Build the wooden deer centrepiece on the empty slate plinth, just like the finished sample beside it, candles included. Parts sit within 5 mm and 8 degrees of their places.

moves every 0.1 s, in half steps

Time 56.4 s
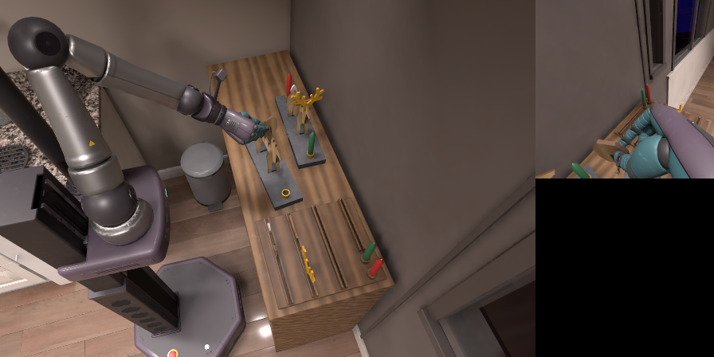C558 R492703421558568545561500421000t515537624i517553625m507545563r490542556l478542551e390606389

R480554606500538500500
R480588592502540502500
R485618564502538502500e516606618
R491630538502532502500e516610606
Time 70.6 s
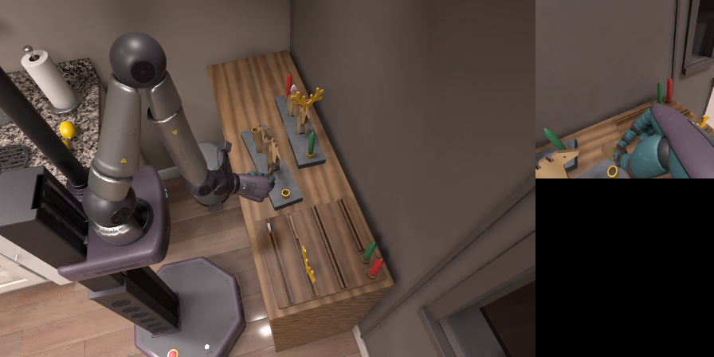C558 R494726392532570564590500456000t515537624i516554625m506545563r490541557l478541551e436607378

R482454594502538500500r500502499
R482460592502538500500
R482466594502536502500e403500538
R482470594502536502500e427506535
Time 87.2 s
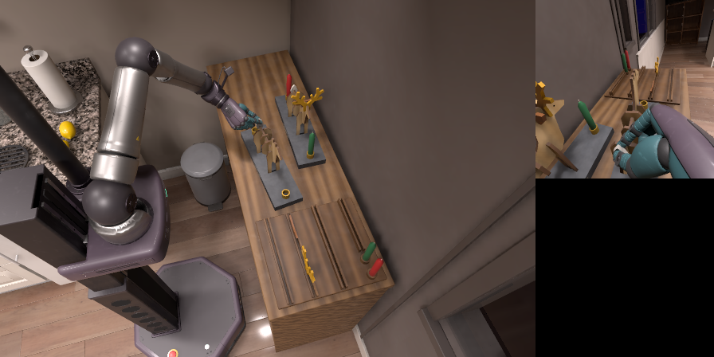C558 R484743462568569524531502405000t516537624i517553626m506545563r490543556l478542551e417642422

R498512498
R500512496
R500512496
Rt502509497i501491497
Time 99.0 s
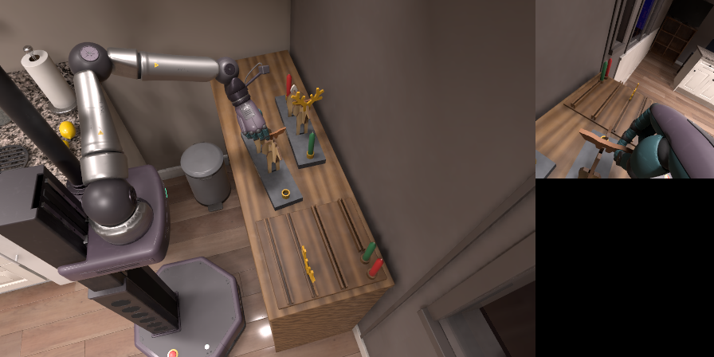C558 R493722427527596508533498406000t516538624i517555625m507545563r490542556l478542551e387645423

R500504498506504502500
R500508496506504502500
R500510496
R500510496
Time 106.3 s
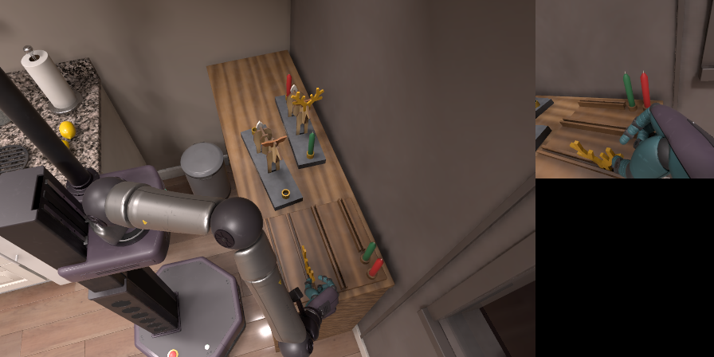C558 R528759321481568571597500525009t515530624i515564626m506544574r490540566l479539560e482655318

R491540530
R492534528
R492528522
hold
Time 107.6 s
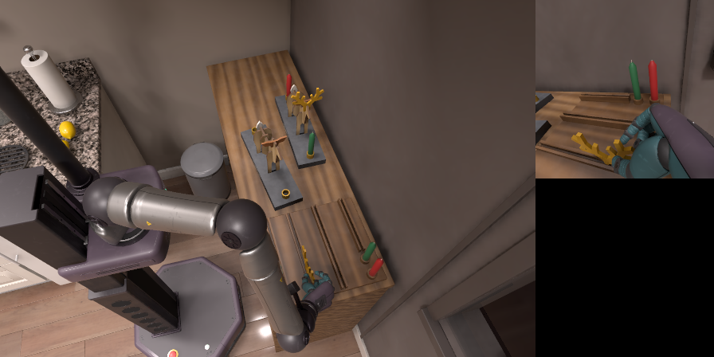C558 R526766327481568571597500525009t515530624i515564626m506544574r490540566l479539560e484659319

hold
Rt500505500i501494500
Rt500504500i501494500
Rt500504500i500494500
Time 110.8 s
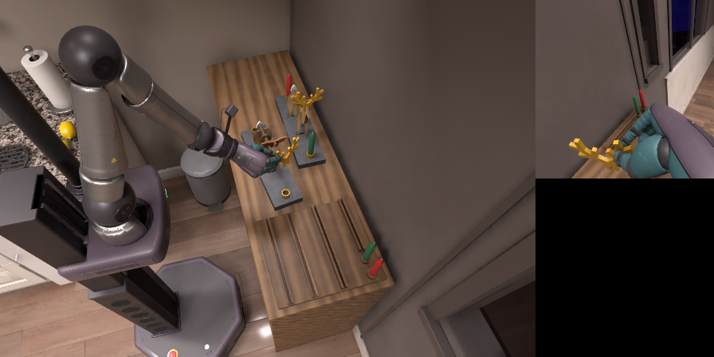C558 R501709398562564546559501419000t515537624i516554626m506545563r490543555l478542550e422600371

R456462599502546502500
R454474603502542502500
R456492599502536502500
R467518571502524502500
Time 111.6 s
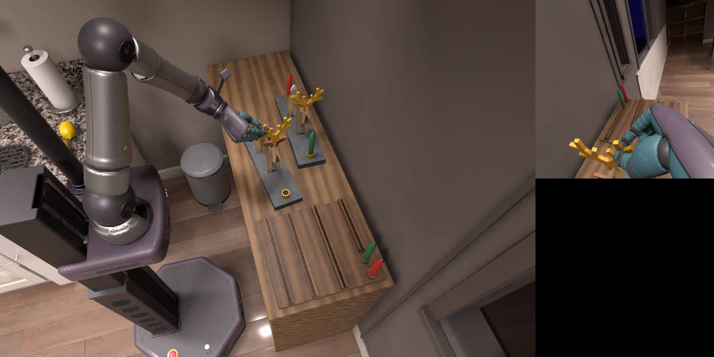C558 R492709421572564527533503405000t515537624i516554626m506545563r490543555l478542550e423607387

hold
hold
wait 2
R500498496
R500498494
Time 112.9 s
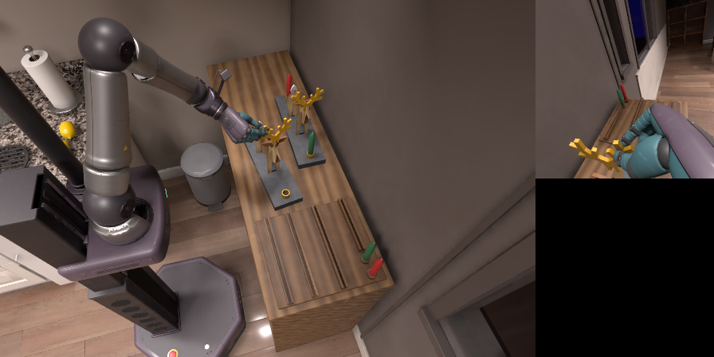C558 R492710421572564526533502405000t515537624i516554626m506545563r490543555l478542550e423607387

R500500496500506498500
R500502496500508498500
R500502498502508498500
R500502498502506498500
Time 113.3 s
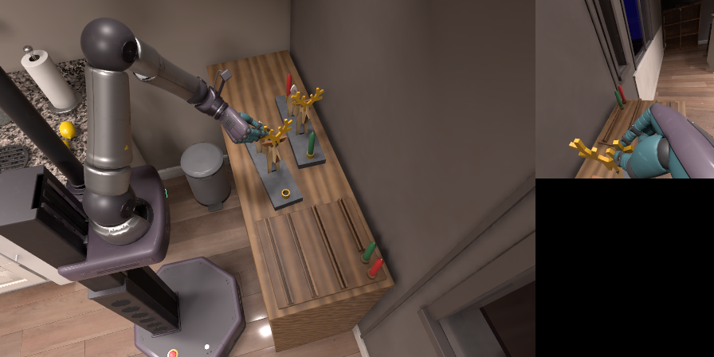C558 R492710420574563524529502404000t515537624i516554626m506545563r490543555l478542550e423608388

R498506496
R498510496500502498500
R498512496
R498510498
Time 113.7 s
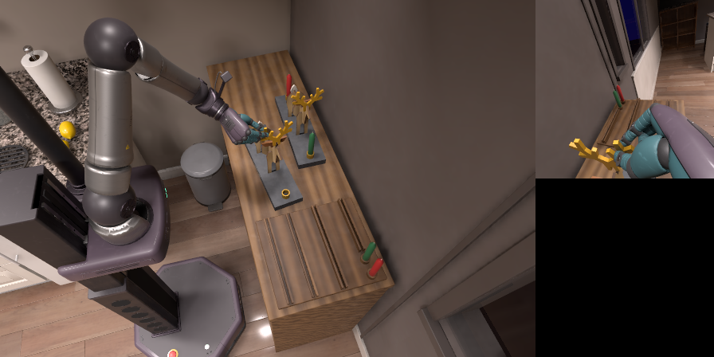C558 R492711420575563523527502404000t515537624i516554626m506545563r490543555l478542550e424609390

R498510498
R498510498
R498512496
R500512496
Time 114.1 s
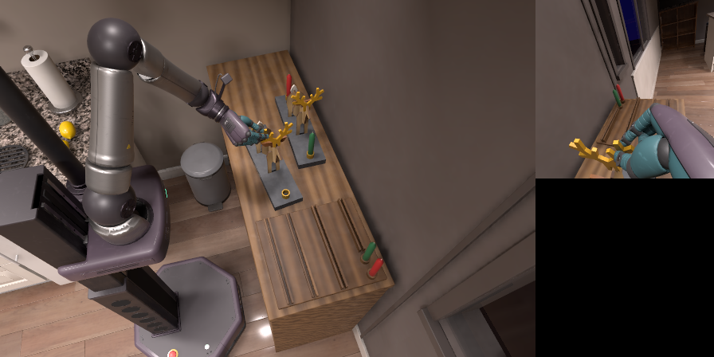C558 R492714420575562523527502404000t515537624i516554626m506545563r490543555l478542550e424610391

R500512496
R498510498
R498510498
R498510498
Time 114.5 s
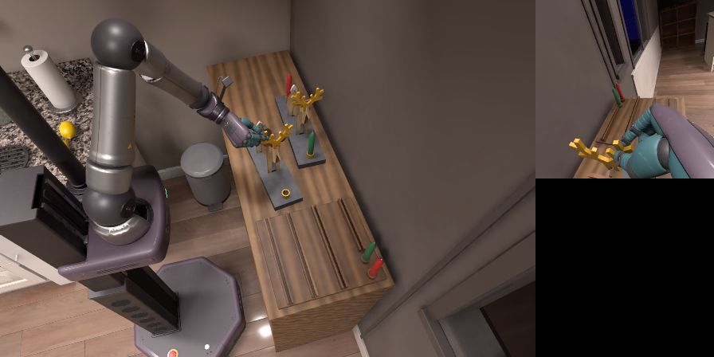C558 R492716420575563523527502404000t515537624i516554626m506545563r490543555l478542550e425611393

R498510496
R498510496
R498510496
R498510498
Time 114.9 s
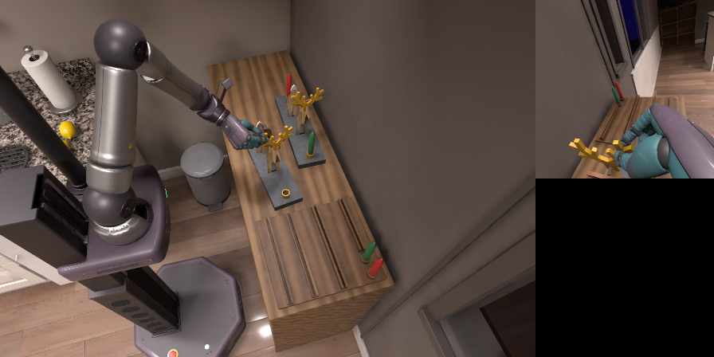C558 R492718420575563523527502404000t515537624i516554626m506545563r490543555l478542550e426612394

R498510498
R498508498
hold
hold
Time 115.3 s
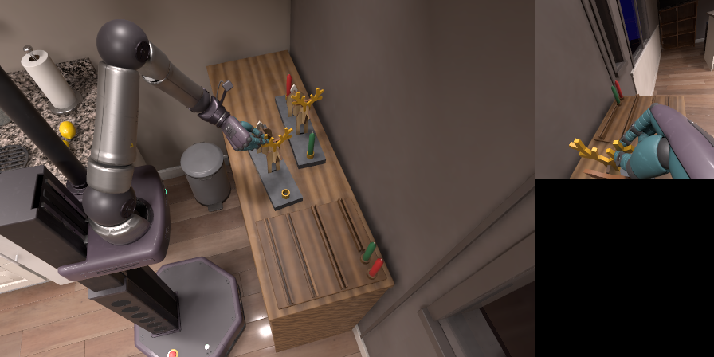C558 R492719420575563523527502404000t515537624i516554626m506545563r490543555l478542550e426613395

hold
Rt501506498i501493497
Rt500502499i500498499
Rt500499500i500501500
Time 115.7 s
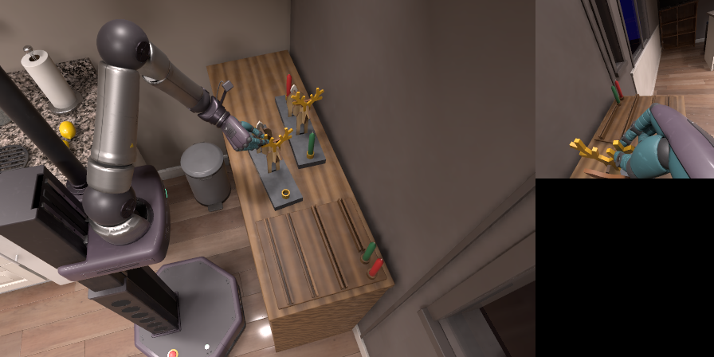C558 R492719420575563523527502404000t515537624i516554626m506545563r490543555l478542550e426613395

Rt500497500i500503500
Rt500495500i499505500
Rt500483500i498519499m500498503r500498504l500499504
Rt500487500i499517500m500499504l500499503
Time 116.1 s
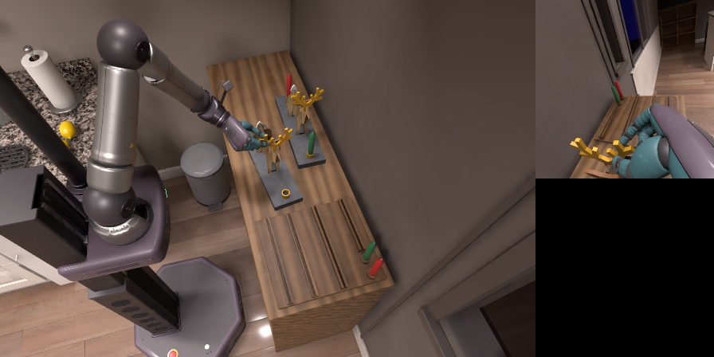C558 R492719420575563523527502404008t515530624i515562626m506544564r490543556l478541551e426613395

Ri499511500m500499507r500498507l501498505
Rm500500506r500499504l500499502
Rm500500506l500500502
Rm500499503r500500502l500500502
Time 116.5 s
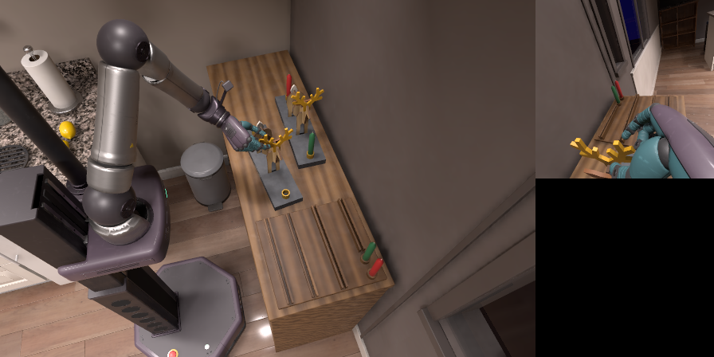C558 R492719420575563523527502404022t515521624i515573626m506543571r490541562l478540556e426613395

Ri500499500m500500502r500500502
Rm500501502r500500502
Rr500500502l501500502
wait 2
R496496496
R484478490
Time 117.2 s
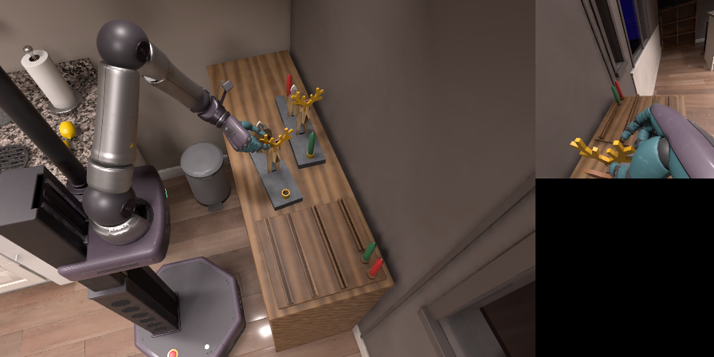C558 R492719420575563523527502404022t515521624i515572626m506544574r490541566l479540559e426613395

R472458484
R462442479
R463438469
R487456446
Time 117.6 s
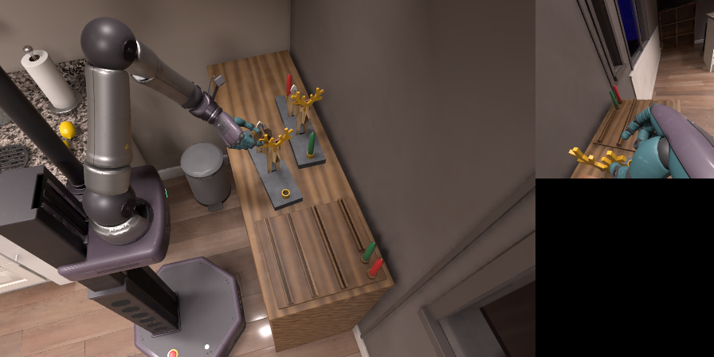C558 R487711417575563523528502404022t515521624i515572626m506544574r490541566l479540559e422607388

R517480424500498500500
R546506405
R564524397500496500500
R572538395500496500500
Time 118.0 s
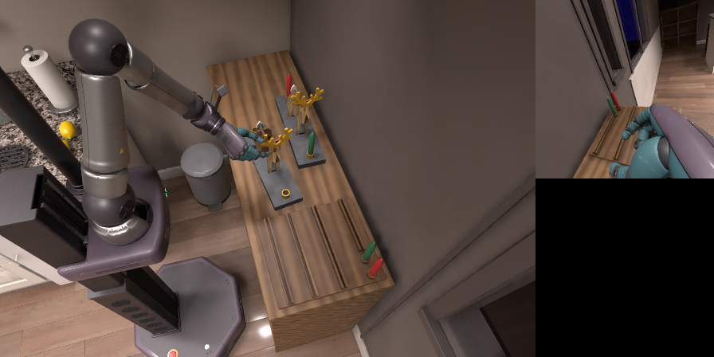C558 R492710403574562524529502404022t515521624i515572626m506544574r490541566l479540559e422604381

R576544395500494500500e538514507
R578548397
R578548399500494500500
R578550399
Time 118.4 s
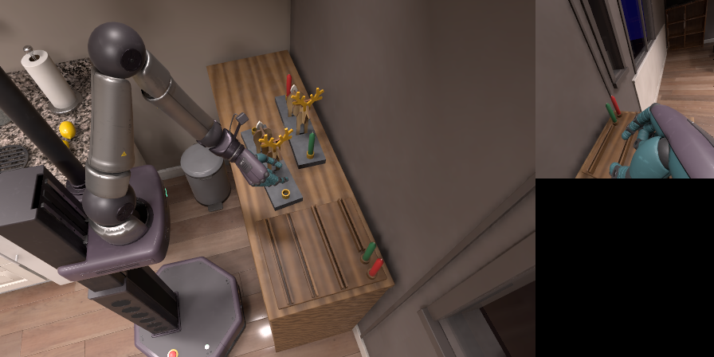C558 R506718386574562526532502405022t515521624i515572626m506544574r490541566l479540559e430607382

R578550401498494498500
R580552401
R580552403500494498500
R580554405
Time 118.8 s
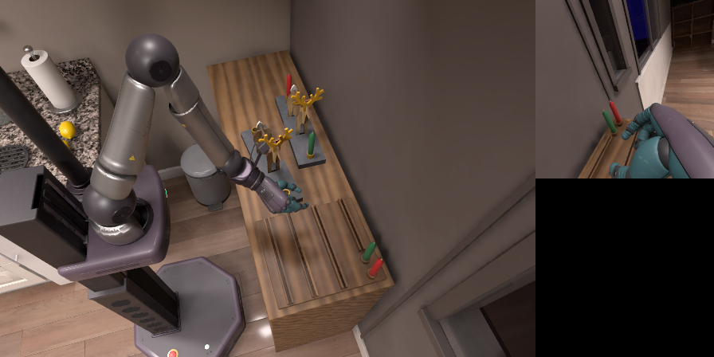C558 R520727370573562528535501406022t515521624i515572626m506544574r490541566l479540559e445614383

R580554405500494500500
R582554405500494500500
R582556407500494500500
R582556409500494498500
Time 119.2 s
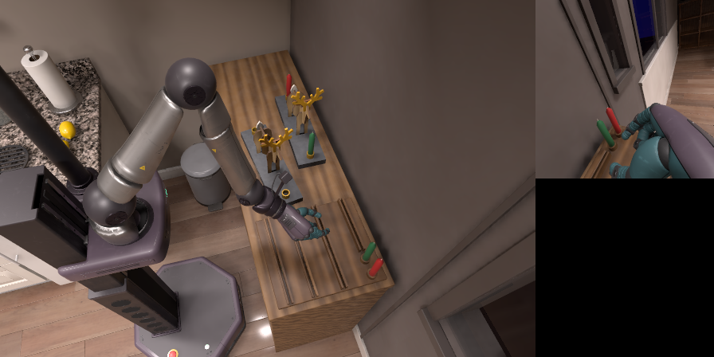C558 R535737354572562531538501408022t515521624i515572626m506544574r490541566l479540559e462624376

R582558411
R584560412500496498500
R584562414500496500500
R587566420500494500500
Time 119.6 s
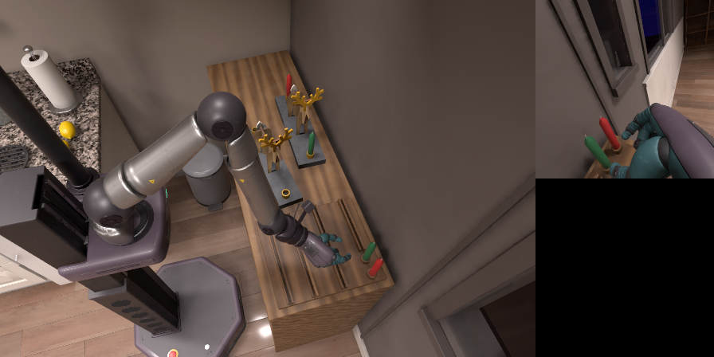C558 R550748339572562533541501409022t515521624i515572626m506544574r490541566l479540559e476636365

R585568428e555584445
R575566449500496498500
R561558471
R538538487
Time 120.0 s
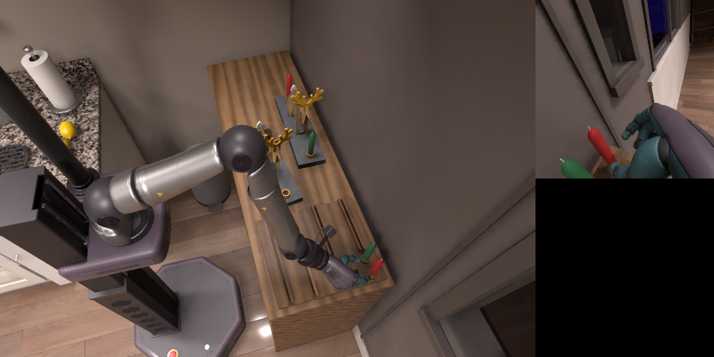C558 R562758329571562534543501410022t515521624i515572626m506544574r490541566l479540559e484650356

R518518496
hold
hold
hold
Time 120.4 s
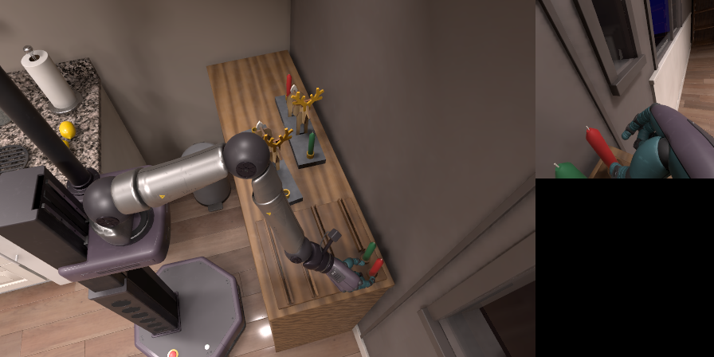C558 R566762329571561534543500410022t515521624i515572626m506544574r490541566l479540559e485653356

hold
hold
R498498502
hold
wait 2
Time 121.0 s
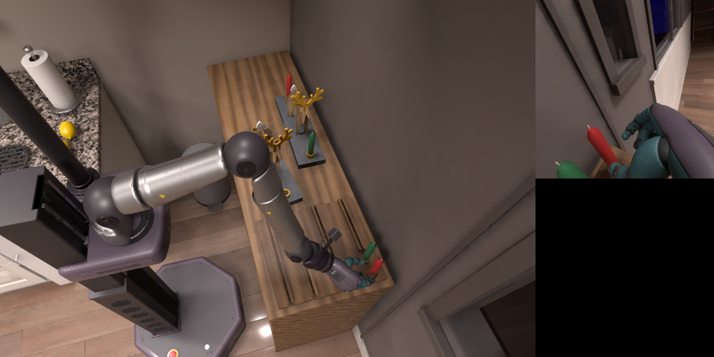C558 R566762329571561534543500410022t515521624i515572626m506544574r490541566l479540559e485653356

hold
R508516504
R520532510
R532548515
R536550517
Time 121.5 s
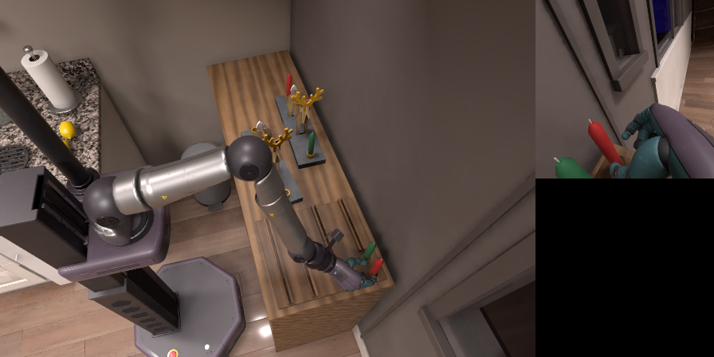C558 R569766330571561534543500410022t515521624i515572626m506544574r490541566l479540559e487658357

R530542515
R522532512
R512518508
hold
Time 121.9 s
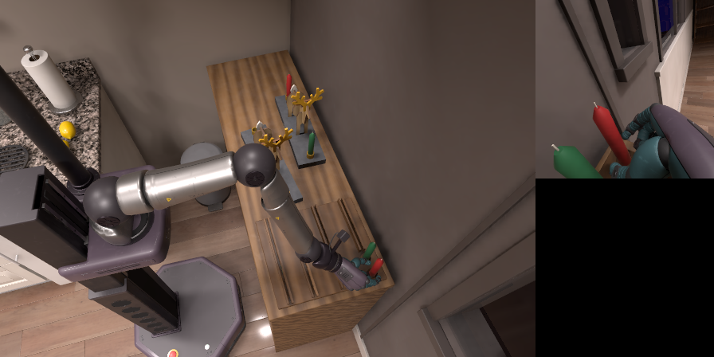C558 R574773333571561534543500410022t515521624i515572626m506544574r490541566l479540559e488666358

hold
hold
Rt500504500i500493499
hold
Rt500504500i500494500
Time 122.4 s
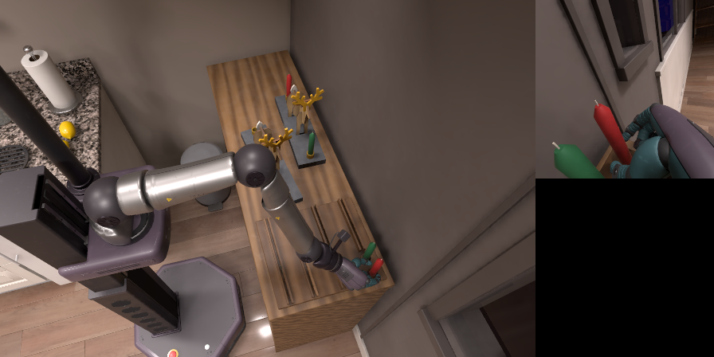C558 R574773333571561534543500410017t515524624i515567625m506544574r490541566l479540559e488666358

Rt500503500i500496500
Rt500503500i500496500
Rt500503500i500495500
Rt500504500i500495500
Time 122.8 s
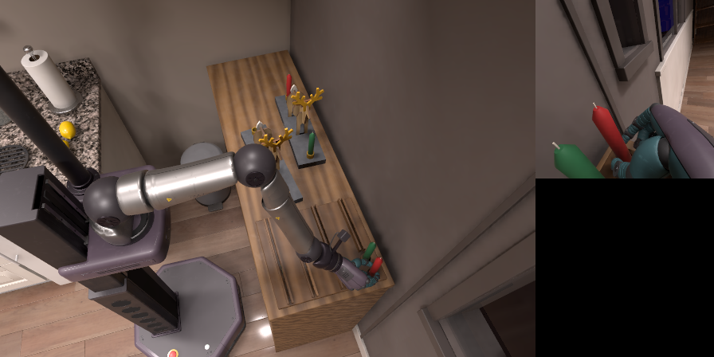C558 R574773333571561534543500410012t515527624i515563625m506544574r490541566l479540559e488666358

Rt500504500i500500499
Rt501500500i500498499
Rt501507498i502491497m500500499r500500499
Rt501514496i503483495m500500497r500500497l500500498
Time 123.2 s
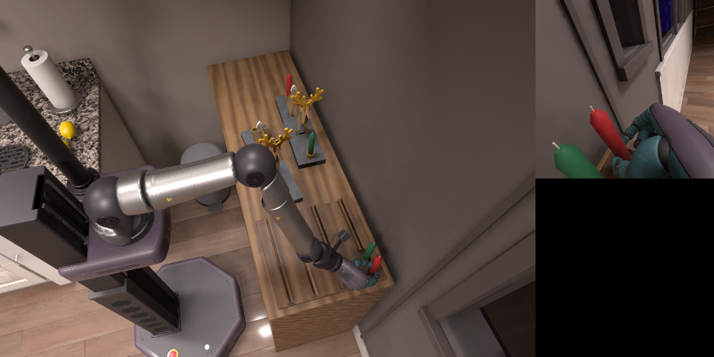C558 R574773333571561534543500410009t515528624i516561625m506544574r490541566l479540559e488666358

Rt501520494i503480493
R498494498t502519494m500500497r500500497l501500497
R498474498m500500497r500500497
R498450500m500500497l501501498
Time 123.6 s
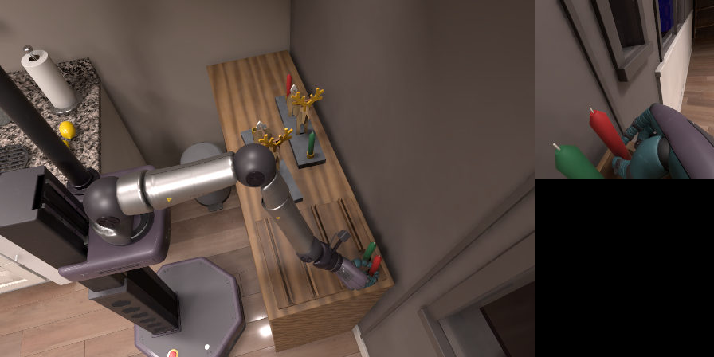C558 R574772333571561534543500410007t515529624i516559625m507544570r490541562l479540556e488665358

R492420504m500500497r500500497l500500498e482432510
R482398508500498500500e472410514
R466384519m500500497r500501497l500500498
R452380525500496500500
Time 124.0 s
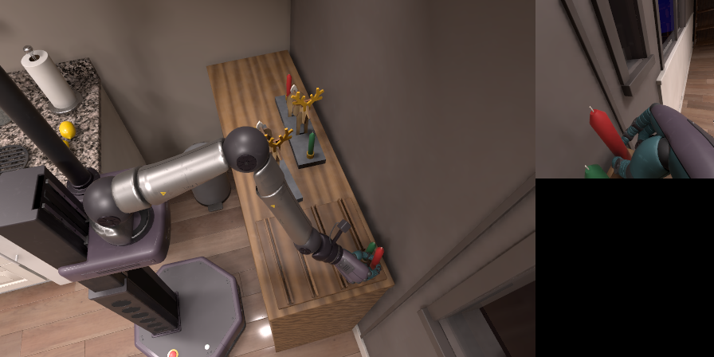C558 R572757334571561535544500410007t515529624i516560625m507544567r490541559l479540554e484651360

R441382535500494500500m500500497r500501498l500501498
R435388541500492500500
R429394549500492500500m500500497r500501498
R425398553500492500500
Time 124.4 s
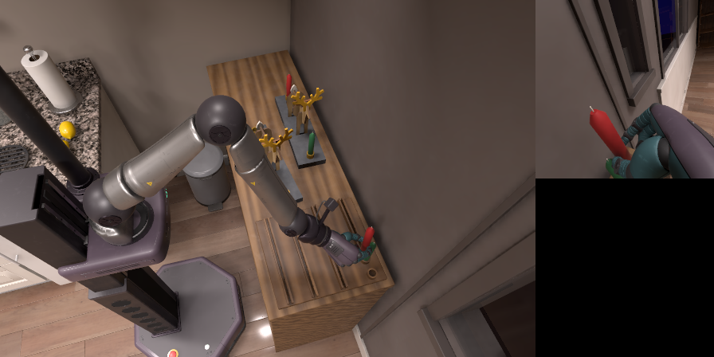C558 R563739340570561537547500411008t515529624i516560625m507544565r490542557l478541552e472631363

R423402557500492500500
R421408561500492500500
R419412565500492500500e398422526
R417416569500492500500
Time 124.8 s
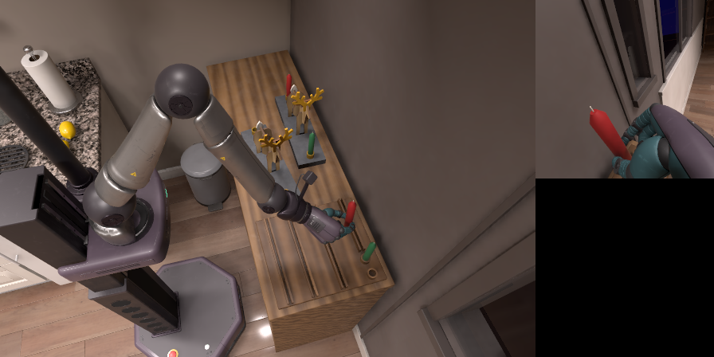C558 R548721352568561540551500414007t515529624i516560625m507544563r490542556l478541551e456615366

R417422573500492500500
R417426577500492500500
R417432581502492500500
R416434586502492500500
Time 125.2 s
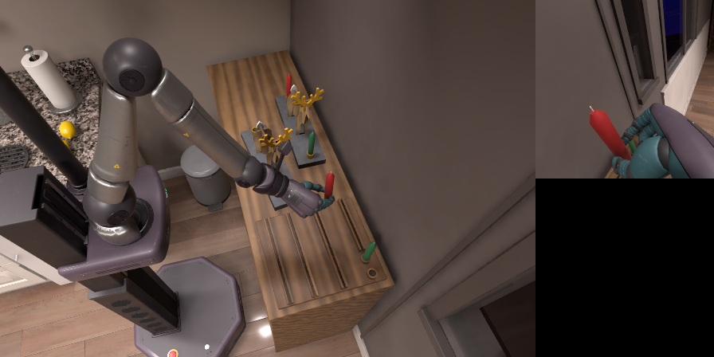C558 R533708366566562543555500416007t515529624i516560625m507544563r490542556l478541551e437604369

R416440588500492500500
R418446591500492500500
R420452595500492500500
R422458599500492500500
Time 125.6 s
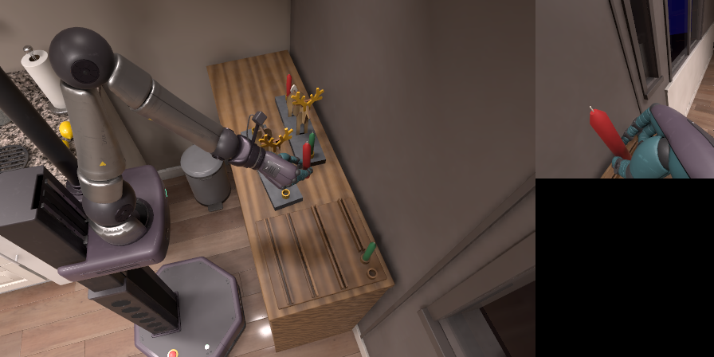C558 R519698382564561546559500419007t515529624i516560625m507544563r490542556l478541551e419598367

R420464603500492500500
R422470605500492500500
R426478607502492500500
R428486611502492500500
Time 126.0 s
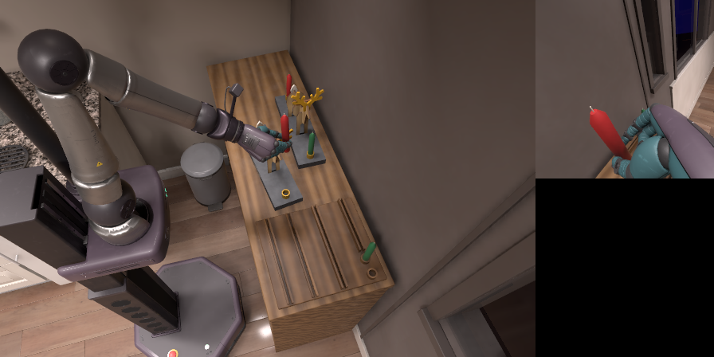C558 R507693398562561549562500421007t515530624i516560625m507544563r490542556l478541551e411596363

R432496615500492500500
R434502617500492500500
R438512617500492500500e495516558
R442520617e495522570
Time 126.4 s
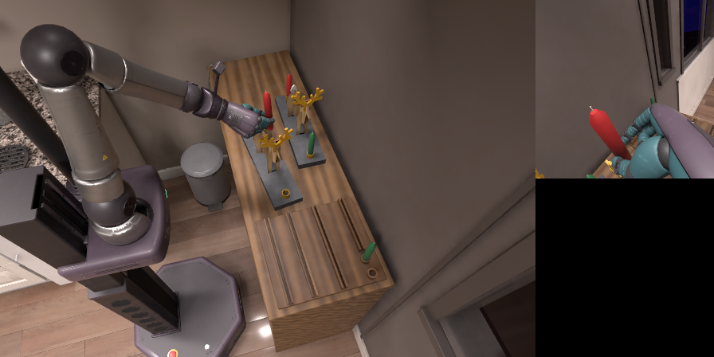C558 R494693421560561552566500425007t515530624i516560625m507544563r490542556l478541551e410597369

R446532617500492502500t503519494i503482494m500501500r499501500l500501499e497528582
R452540617502492502500e500534588
R458552613502492500500e502542594
R460562611502492500500e502552596
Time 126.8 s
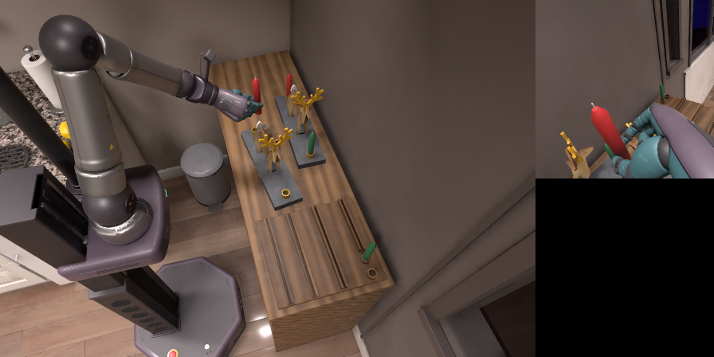C558 R486700442557561554569500427008t515530624i516560626m507545563r490543556l478542551e409603384

R466572605500492500500e502560598
R470580601500492500500
R476588592500492500500
R480598586500490500500
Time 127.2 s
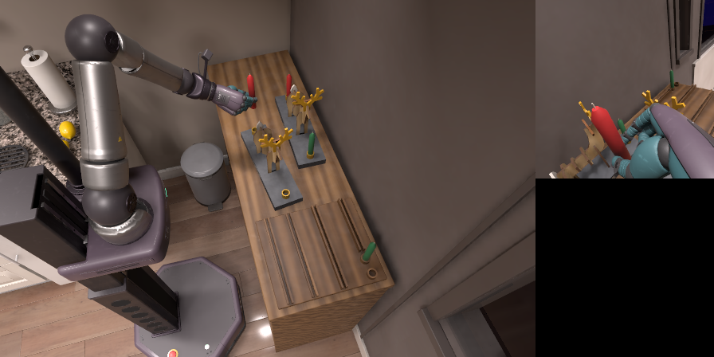C558 R481713460555561557572500430008t515530624i516560626m507545563r490543556l478542551e410614401

R485606576
R489612566500492500500
R491618556502492500500e499600578
R493624546502492500500e499606572
